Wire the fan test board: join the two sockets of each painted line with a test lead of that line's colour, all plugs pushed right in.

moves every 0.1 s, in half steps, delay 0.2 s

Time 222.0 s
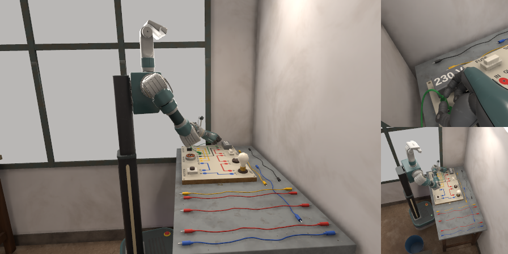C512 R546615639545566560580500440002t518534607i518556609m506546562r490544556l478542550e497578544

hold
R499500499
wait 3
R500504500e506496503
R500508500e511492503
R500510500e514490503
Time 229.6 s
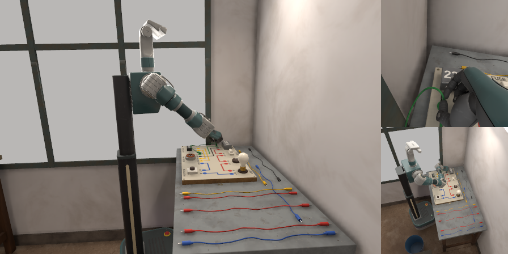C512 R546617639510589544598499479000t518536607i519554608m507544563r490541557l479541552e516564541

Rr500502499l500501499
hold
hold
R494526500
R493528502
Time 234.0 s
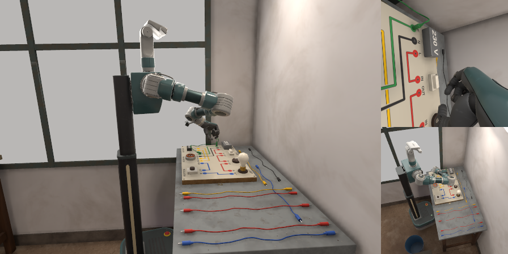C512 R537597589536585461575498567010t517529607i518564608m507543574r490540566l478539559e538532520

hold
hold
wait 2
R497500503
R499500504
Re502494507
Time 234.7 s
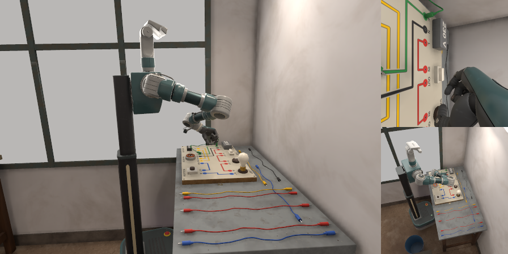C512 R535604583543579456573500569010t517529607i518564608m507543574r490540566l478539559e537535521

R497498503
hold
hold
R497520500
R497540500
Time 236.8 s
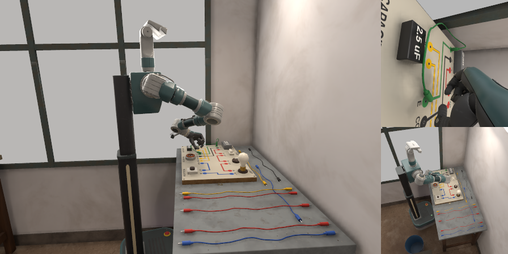C512 R514615599549579463561500580010t517529607i518564608m507543574r490540566l478539559e529546540

hold
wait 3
R499500499
hold
hold
hold
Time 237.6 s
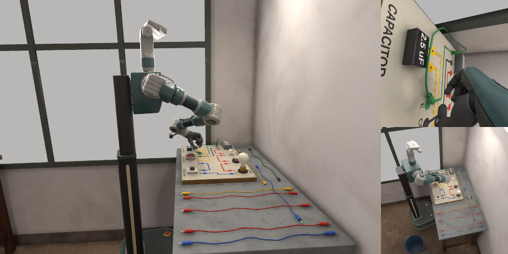C512 R512615600549579463560500580010t517529607i518564608m507543574r490540566l478539559e528547541

R499510501496498493500
R499522501491496489500e483524509
R497528503491496489500e476538502
R496530501494498489500e474542495
R496528501497498492500e479534493
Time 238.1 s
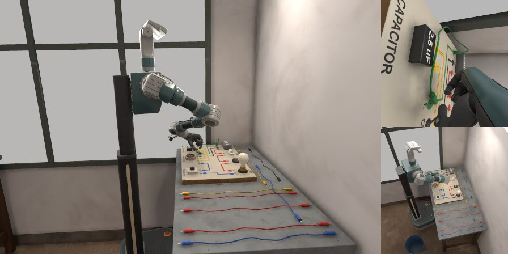C512 R513618599553575461558501581010t517529607i518564608m507543574r490540566l478539559e527549543

R496526501e484528490
R499520501e489522489
R500514500e490518487
hold
Ri500501501
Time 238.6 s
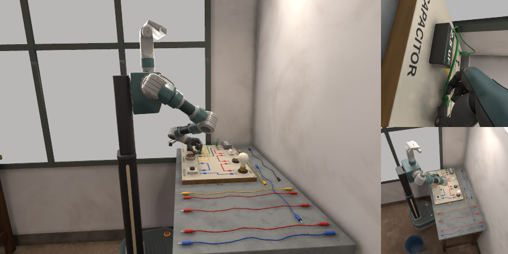C512 R513624600557571460558500582009t516529606i518564607m507543574r490540566l478539559e522558541

Rt502500501
hold
R497506500t502502501i500498501
R497504500497500503500t501505501i500496501e497506494
R497500500t501505500e496508490
Ri501495500e497508492
Ri501495500
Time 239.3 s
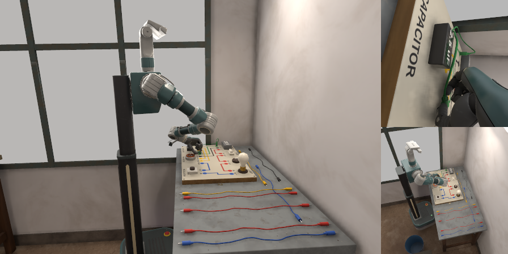C512 R513623600557572460558500582006t517532607i518563608m507543574r490540566l478539559e521559539

Rt501501500i501495500
Rt500497500i500499500
Rt500501498i500497498m500500499r500500499l501500499
Rt501506496i501494496m500500497r500500497l501500497
Rt501509496i502491495
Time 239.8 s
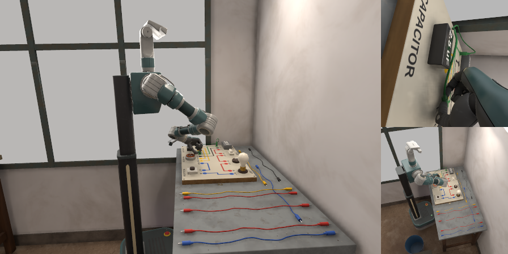C512 R513623600556572460558501582003t517533606i518559608m507543574r490540566l478539559e521560538

Rt501506497i501493497m500500497r500500497l501500497
R497500500t501509496i502491496m500500497r500500497l500500498
R497494500t502516492i503485492m500500497l500500498
R497486500t503519489i504482489m500500497r500500497l500500498e498504487
R499474501504500504500t502519489m500500497l500501498e500508475
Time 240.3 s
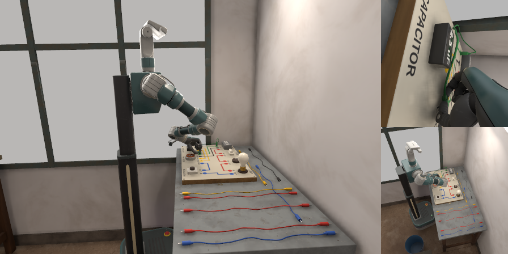C512 R513623599556572459558501582001t518534606i519558607m507543569r490540561l479540555e521560538

R500466500509500508500t502515492i503486492m500500497r500501497l500501498e507502470
R499462499517502517500t501511495i502490495m500500497r500501497l500501498e516492460
R499460499526506525500t501510495i502491495m500500497l500501498e519488449
R500462497534514533500m500501498r500501498e515492433
R500464497542522538500l500501499e507498424
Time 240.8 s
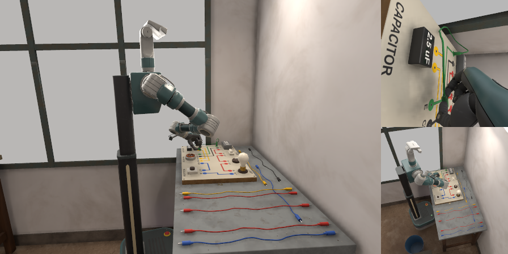C512 R512616600549580466558499581001t518534606i518557608m507543565r490541557l478541552e522560532

R500466497546530536500e497506425
R500466497549538533500m500501499r499502500e488514432
R500466497547542529500e479520441
R500466494547544523500e472524448
R500468492547546518500e467526451
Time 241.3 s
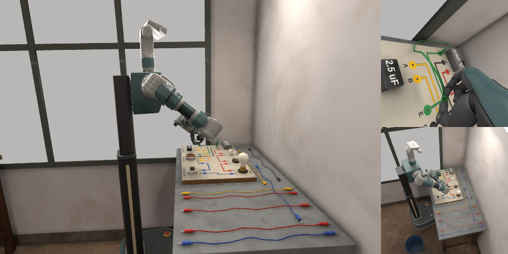C512 R512608600515599495579491561001t517534606i519557608m507545562r490542556l478542551e523561514

R501474490548548516500e461530451
R501484490551546513500e454530450
R501496490553544512500t502511494i502490494e448530444
R501514487554540513500t501510495i501491495e443528441
R501530490553536515500e443524441
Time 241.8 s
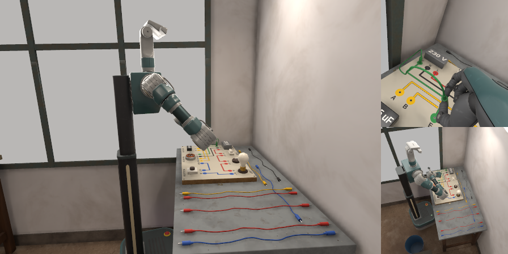C512 R512601599506594535597487518002t517534606i519557608m507545562r490543556l478542551e514568501

R501542493545528513500t502510495
R500550497537518511500
R497550500526510508500
R499542501514506505500
R499530501
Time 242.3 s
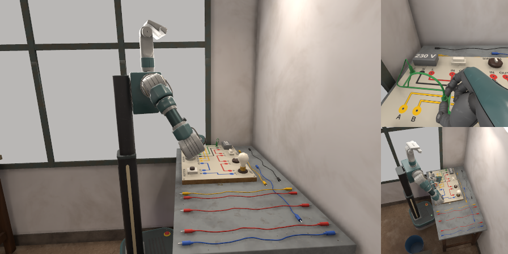C512 R513610597508574567599498490002t518534606i518557608m507545562r490543556l478542551e500574488

R499518501
R499508501e506498500
hold
hold
hold
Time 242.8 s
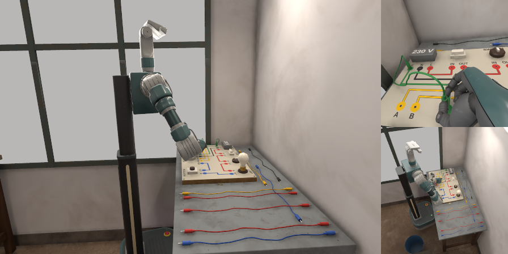C512 R513616598508571570599500488002t518534606i518557608m507545562r490543556l478542551e497575486

R497502500493500502500t501510495
R500508500487500502500
R501508501489500500500
R501508501t501509495
R500506503
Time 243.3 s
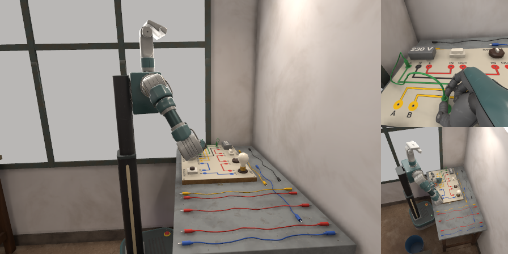C512 R513617597508575566599500488002t518534606i518557608m507545562r490543556l478542551e498575488

R499506501
R499506501i502492495
R499506501
hold
Rt501509496
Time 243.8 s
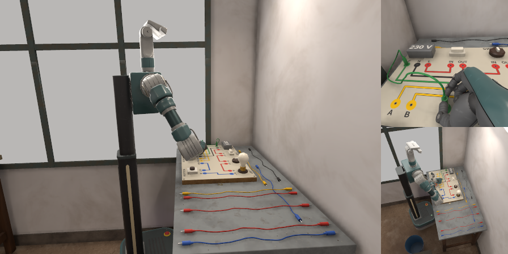C512 R514618597508576565599500488002t518534606i519557608m507545562r490543556l478542551e498575488

Rt501511495i501490495
Rt501513493i501489493
R499502501497500500500t502515491i503486491
R496502501487500502500t502517490i503485490
R494502503475502503500t502519489i504483489
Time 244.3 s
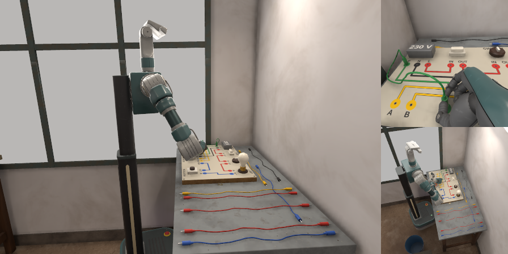C512 R514619597508576565599500488002t518534606i518557608m507545562r490543556l478542551e498576488

R494502503467500502500e519504541
R494502500466500503500
R494502500465500505500
R494502500468500505500
R494502500479500502500
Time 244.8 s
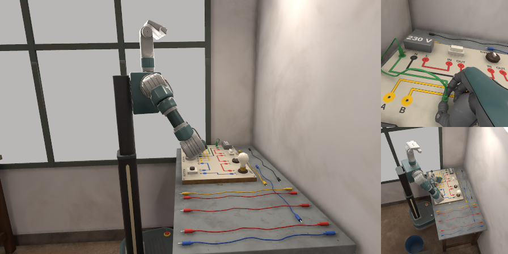C512 R513619597506589545599500488002t519534607i518557608m507545562r490543556l478542551e501576496

hold
hold
hold
R496506499500500503500t501521486i504481486m500500501
R496510499t501524484i505479484
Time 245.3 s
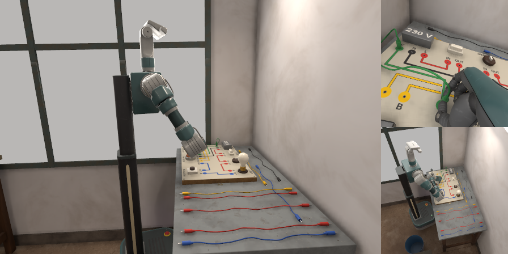C512 R513619597505594534599499488001t519535607i518557608m507545562r490543556l478542551e502577502

R494514497i505478484
R494516497499498501500
R496516499t502524483
R494514500
Re503498500
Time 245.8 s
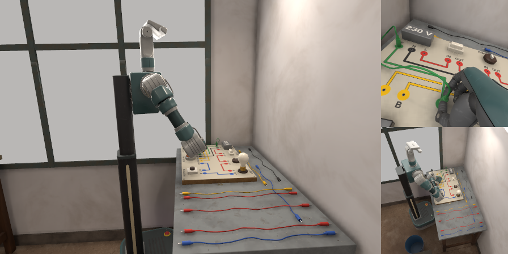C512 R513621596504594534599501488001t519535606i519557608m507545563r490543556l478542551e502577501

R496512501
hold
hold
R497506500t501519488i504482488
R497500500t500507497i501493497
Rt500499500i500501500
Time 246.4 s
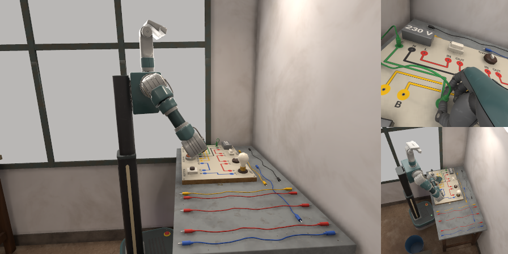C512 R513621596504594534599500488001t519535606i519557608m507545563r490543556l478542551e503577502

R497498500497500500500t500498500
R497486503476502502500t500497500i500502500
R497476506458502503500t500497500i500502500
R497480509466500503500t500495501i500506500m500499502r500499501l500499501
Rt499497500i499505500m500499505r500500503
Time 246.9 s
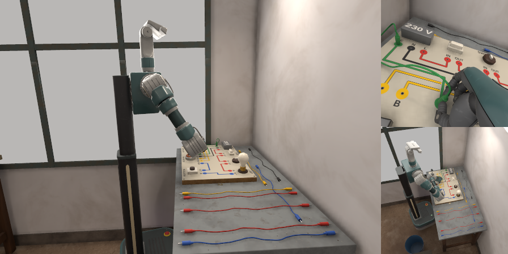C512 R513620595503596528599501488004t519533606i518559608m507545563r490543556l478542551e503577504

Rt499499500m500498507r500499504l501498505
R499498499m500499507r500499503l501499503
Rt499503500i500497500m499500506r500498507l501499507
R499498501t499505500i501495500
R500498500i501495500
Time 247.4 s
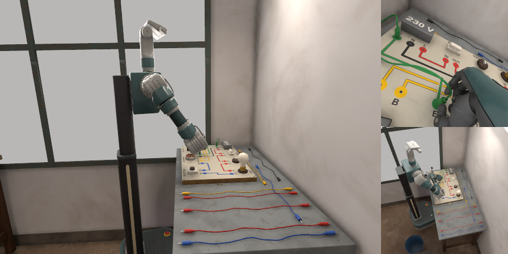C512 R513618596501599513599501488010t518529607i517564608m507543570r490542560l478540554e505577512

R499500499t500503500i501494500l500500501
Ri500494500
Rt500502500i500494500
Rt500500499i500499499
Rt501508495i502491494m500500499r500500499l501500499
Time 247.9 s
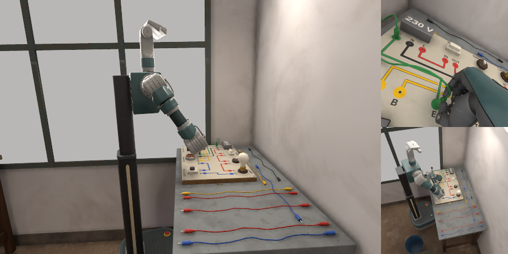C512 R513617595501599513599500488001t517534607i519557609m506543574r490541566l478539560e505577511

Rt502517489i504484488m500500497r500500497l501500497
Rt503523484i505478483
Rm500500497r500500497l501500497
Rt503525483i505476482m500500497r500500497l501500498
Rm500500497l500500498
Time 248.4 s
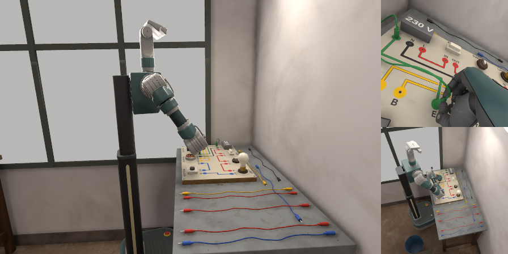C512 R513617595501599514599500488001t518534606i519556608m506543571r490540563l479539557e505577511

Rm500500497r500500497l500500498
R497504503500498497500
R499508504i505477481m500500497r500501497l500501498
R499512504
R497514503m500500497r500501498l500501498e503498503
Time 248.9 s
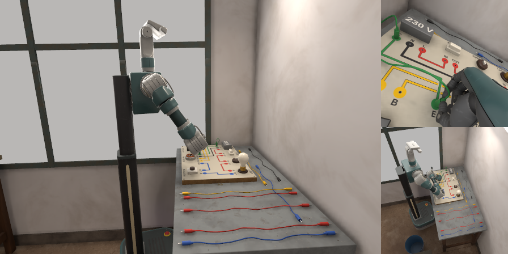C512 R513617595502599514599500488000t518534607i519556609m506544567r490540559l479539554e505577512

R496516501
R496520501m500501499r500501499l500501499
R496522501
R494524500
R496522501i505478484m500501499r499501499
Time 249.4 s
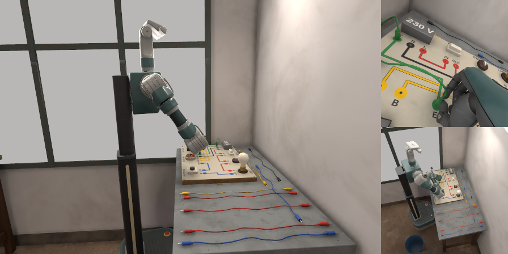C512 R513618596503599515599499488000t516534607i519555608m506544563r490541557l478541551e505577512

hold
hold
hold
Rt507518488i504480487
hold
